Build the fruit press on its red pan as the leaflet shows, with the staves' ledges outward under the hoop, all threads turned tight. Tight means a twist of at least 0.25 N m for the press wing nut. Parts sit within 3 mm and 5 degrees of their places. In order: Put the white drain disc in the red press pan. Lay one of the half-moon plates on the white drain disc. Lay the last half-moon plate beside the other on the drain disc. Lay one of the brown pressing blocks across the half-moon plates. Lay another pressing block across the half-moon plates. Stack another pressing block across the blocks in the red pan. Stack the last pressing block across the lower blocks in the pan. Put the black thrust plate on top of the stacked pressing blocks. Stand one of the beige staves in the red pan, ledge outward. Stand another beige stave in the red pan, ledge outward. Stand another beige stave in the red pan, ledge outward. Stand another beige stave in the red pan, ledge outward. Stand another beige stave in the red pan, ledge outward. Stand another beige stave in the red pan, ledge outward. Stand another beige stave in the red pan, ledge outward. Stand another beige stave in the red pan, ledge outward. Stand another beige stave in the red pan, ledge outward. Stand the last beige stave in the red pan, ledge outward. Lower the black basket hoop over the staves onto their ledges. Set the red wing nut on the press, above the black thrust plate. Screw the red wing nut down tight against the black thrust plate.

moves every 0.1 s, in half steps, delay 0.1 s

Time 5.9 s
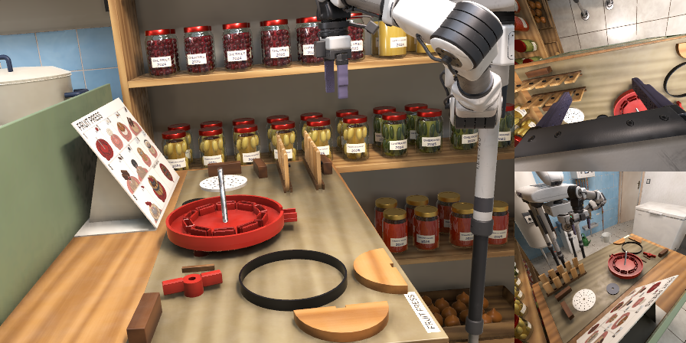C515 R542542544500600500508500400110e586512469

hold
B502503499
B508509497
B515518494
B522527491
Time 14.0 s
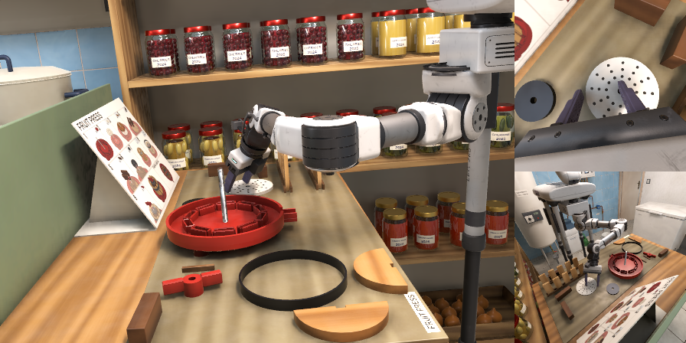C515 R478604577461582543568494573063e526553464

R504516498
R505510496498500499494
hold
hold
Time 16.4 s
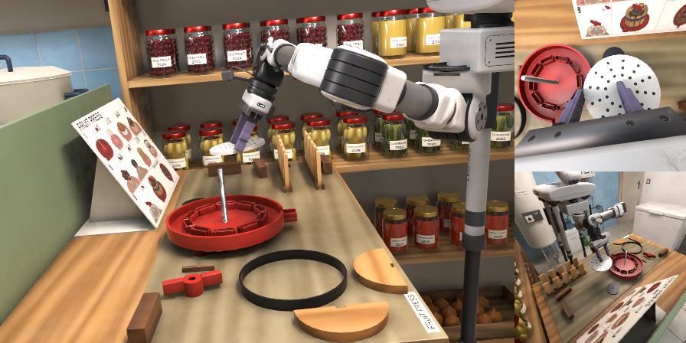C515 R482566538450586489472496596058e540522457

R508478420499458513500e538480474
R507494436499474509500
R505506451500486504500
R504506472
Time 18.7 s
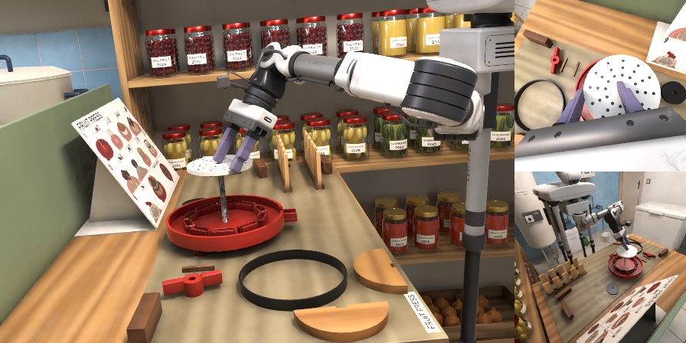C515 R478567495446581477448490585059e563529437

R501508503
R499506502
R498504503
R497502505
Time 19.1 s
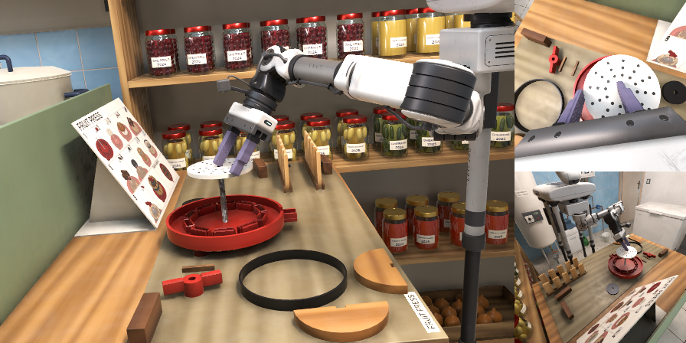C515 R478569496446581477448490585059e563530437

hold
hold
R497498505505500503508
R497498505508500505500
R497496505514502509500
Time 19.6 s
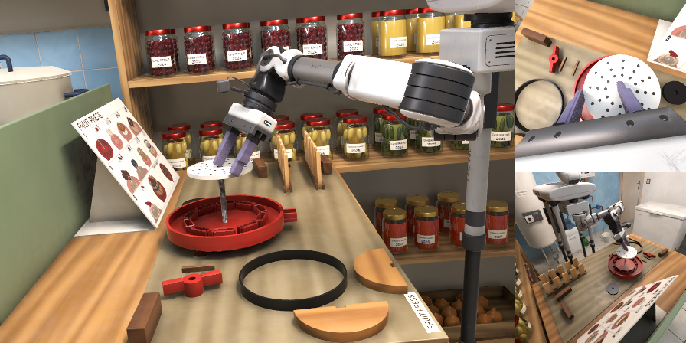C515 R478569496446581477448489585059e563531437

R497494505515502510500
hold
R497498508505500503500
hold
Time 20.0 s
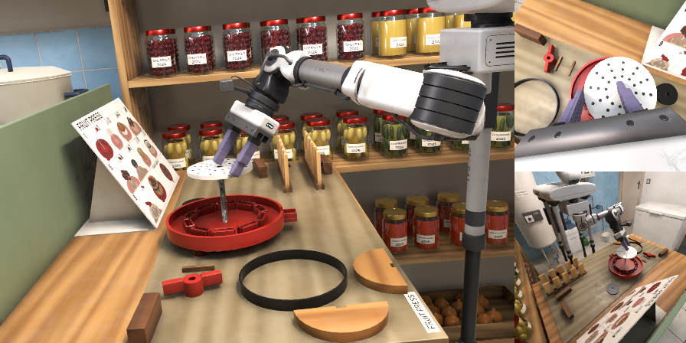C515 R478568495443580483449482584058e566534435

hold
hold
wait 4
R497500508503502502490
hold
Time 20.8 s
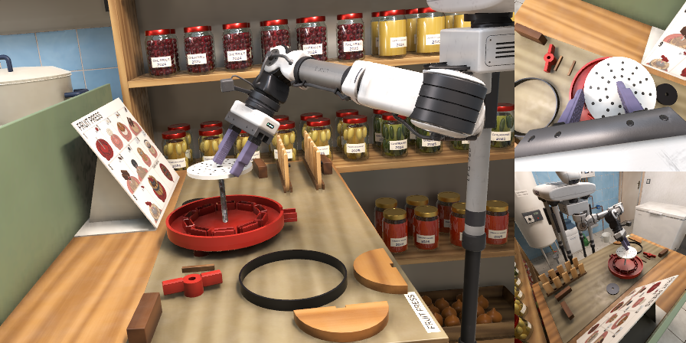C515 R478568495443580483448481584058e566534435

hold
hold
hold
R494500513503502502493
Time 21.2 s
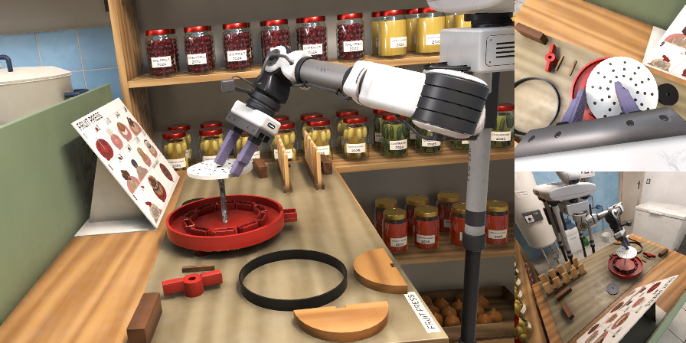C515 R478568495443580482448482583051e566534434

hold
hold
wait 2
R492498516505504503506
R493498515
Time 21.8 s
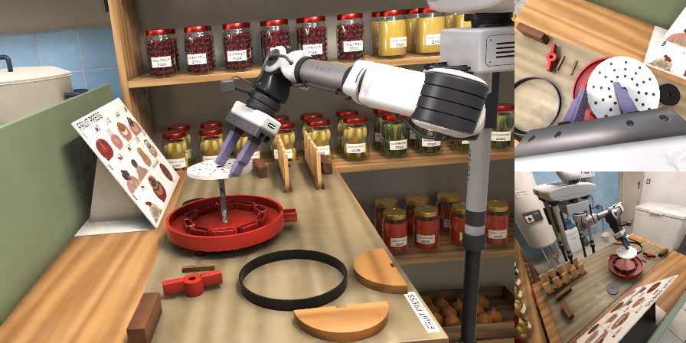C515 R478568494444581481447483583047e566533435

hold
R495500511
R496500510
hold
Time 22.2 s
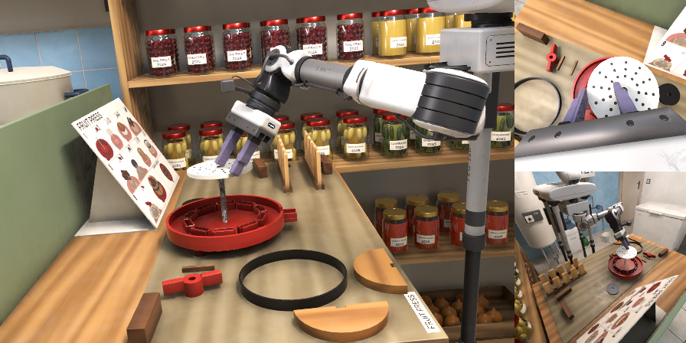C515 R478568494443580482448482583046e567534434

hold
R495504511
R495512511
R495526511
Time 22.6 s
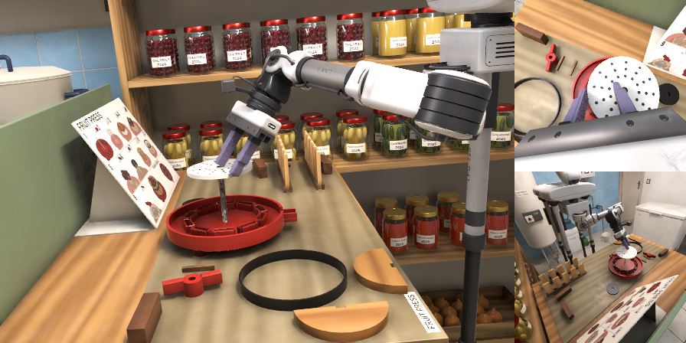C515 R478569494443580482448482583046e567534434

R495540511
R495550511
R495554511
R495556511500502500500
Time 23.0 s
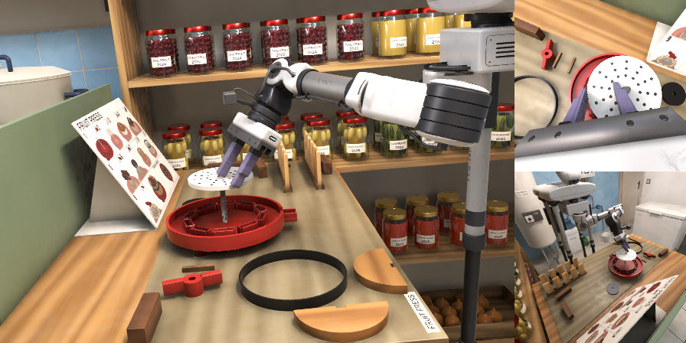C515 R478577494443580482448481583046e567539433

R495556511495502497500
R495556511493502496500
R495554511496502495500
R495546511496504495500
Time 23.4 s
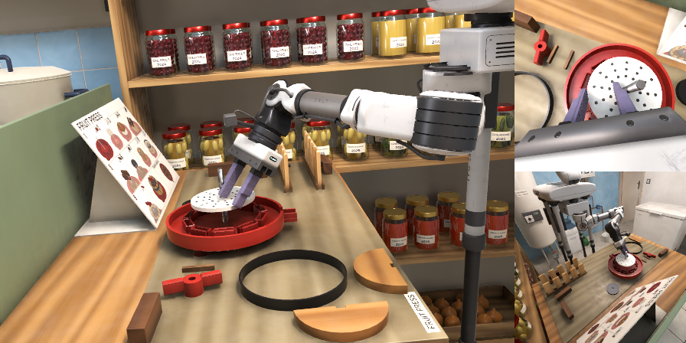C515 R478588494445580478447487584045e564541434

R495534511493504496500
R495520511
R495510511501502498500
R495504511
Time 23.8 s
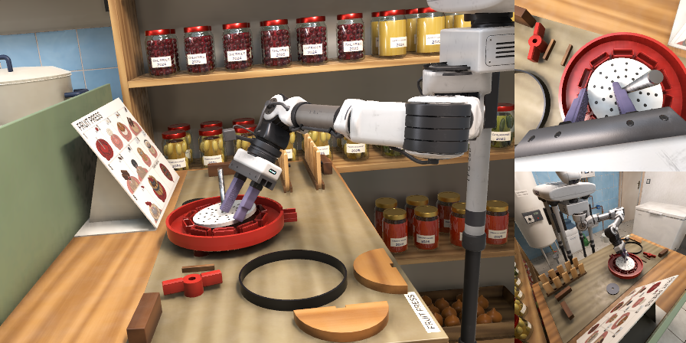C515 R478593494447581475448492585045e562542435

hold
R496502510
R500498504
R505490496
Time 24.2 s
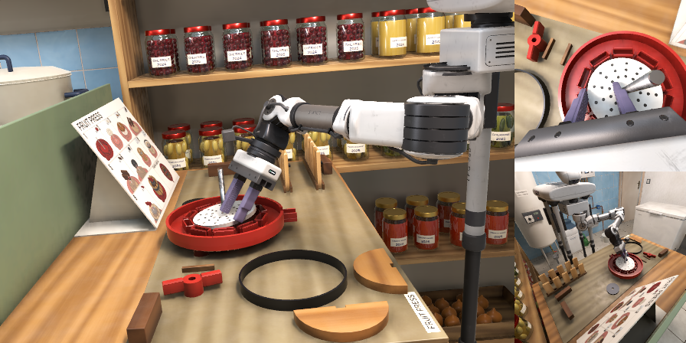C515 R478593494447581475448492585045e562542435

R507468493
R511450483
R525456457500504496500
R539472430499508490500
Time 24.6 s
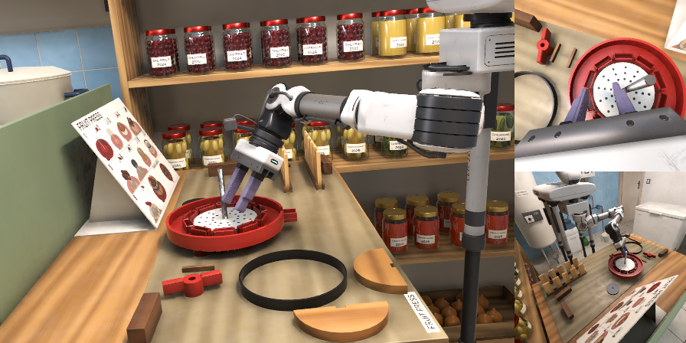C515 R481585490448582477449492586044e569539432

R550488413500512486500
R553500408499516483500
R554508406499518483500
R555508405499518483540
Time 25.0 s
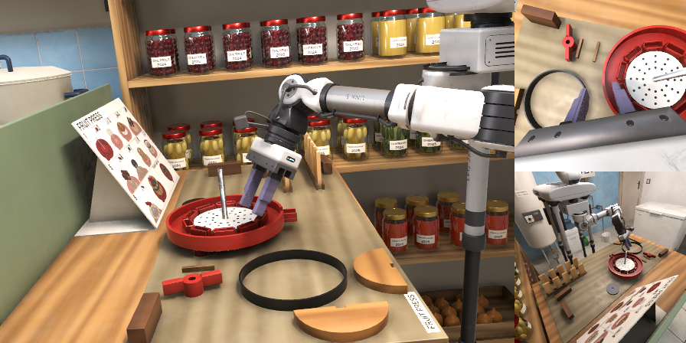C515 R492584471455587482458497591044e591540427

R555510405501518484540
R554512406502520482540
R554514406502520482540
R554514406501520484537
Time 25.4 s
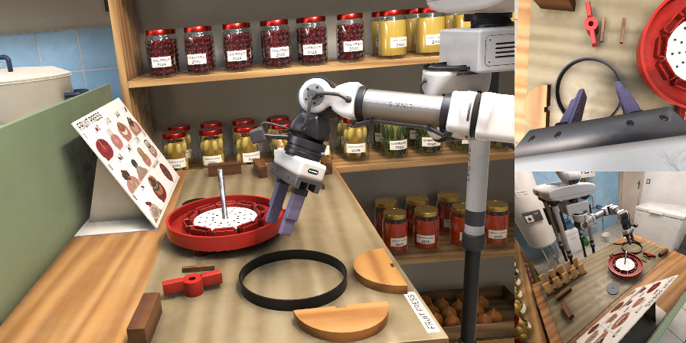C515 R504587451464593488471501596068e609544426

R556516407501518484500
R553518408503520483500
R553518408503520483500
R553520408502520485500
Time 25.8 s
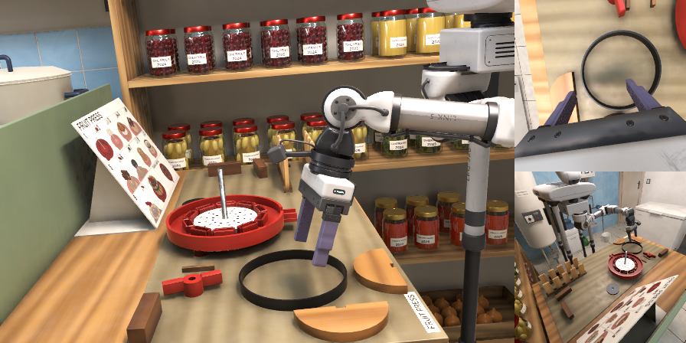C515 R515590431474596495485501599090e620547427

R550524413503518488500
R546526420502514489500
R534526439501508494500
R523524460
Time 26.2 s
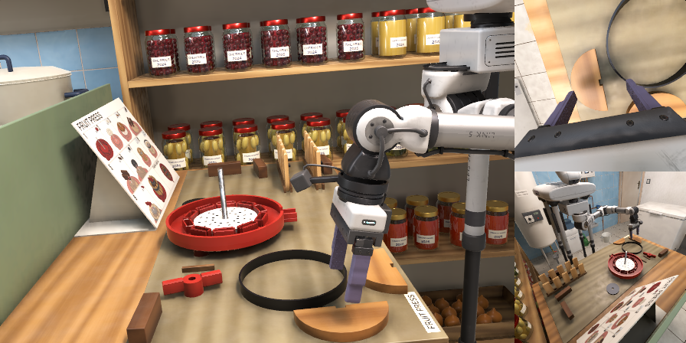C515 R525595414480598499495500600090e625550428

R512516481
R504506493498500499500
hold
hold
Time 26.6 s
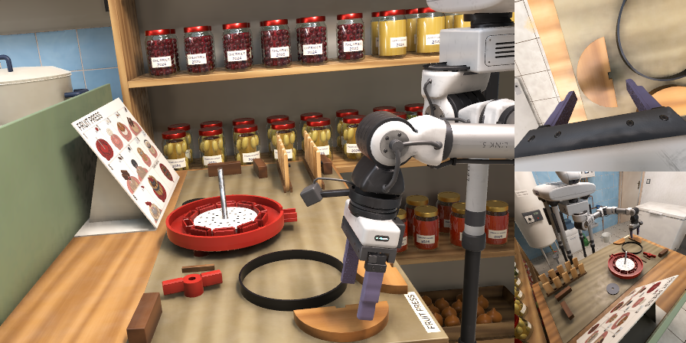C515 R526598412481598499496500600090e626551429

hold
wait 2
R503514492
R504528486
R503536488
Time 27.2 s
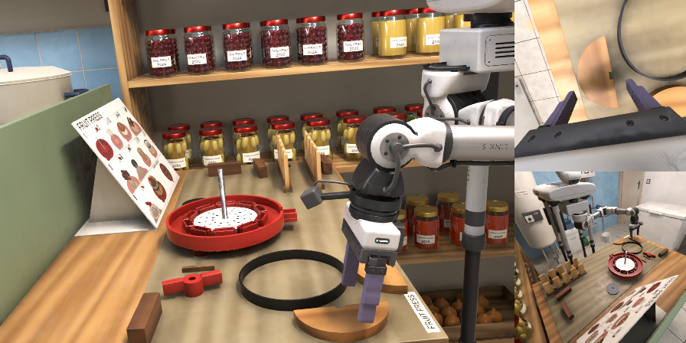C515 R527600410481598499496500600090e626552429

R501532494
R501520498
hold
hold
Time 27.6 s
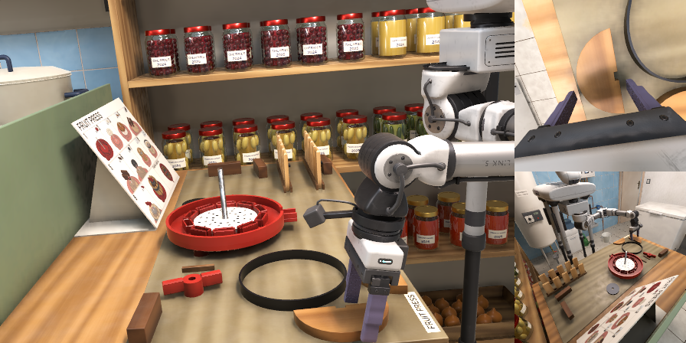C515 R527605410481598499496500600090e627554429

R500500500500500500460
R500500500500500500460
R500500500500500500460
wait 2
R500500500500500500460
R500500500500500500490
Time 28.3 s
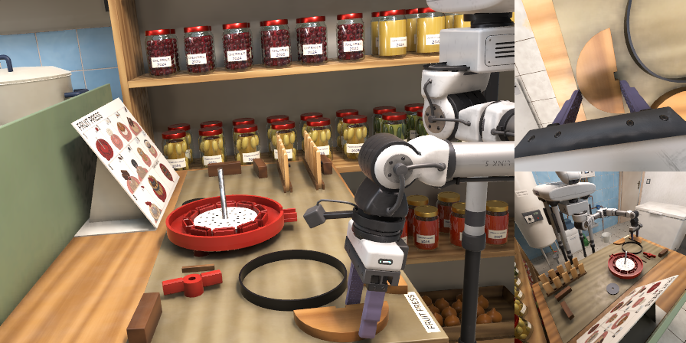C515 R527605410481598499496500600068e627554429

R500500500500500500490
R500500500500500500490
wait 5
R499474502
R494448506500502500500
R479430522500510500500
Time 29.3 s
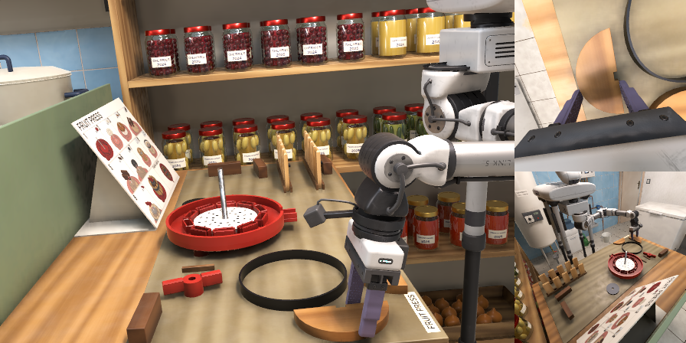C515 R527602410481598499496500600068e626552429

R459430543499522497500
R441440560498532496500
R431456568498538496500
R427470575499540497500e421486490
